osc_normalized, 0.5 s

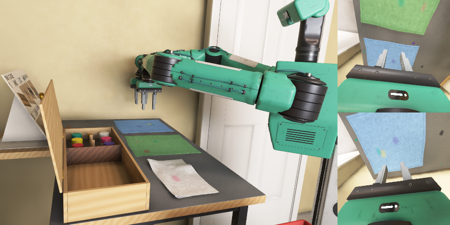R 789 -178 122, -2 0 -100, 77 64 -2, 38. L 682 -52 124, -2 -1 -100, 76 65 -2, 38. Base. Camera 150 1051 351, 35 -91 -20, -93 -37 6

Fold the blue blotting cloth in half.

[0.140, -0.158, 0.000, 0.017, -0.010, 0.066, 0.25, 0.101, -0.180, 0.002, 0.018, -0.012, 0.063, 0.25, 0.000, 0.000, 0.000]
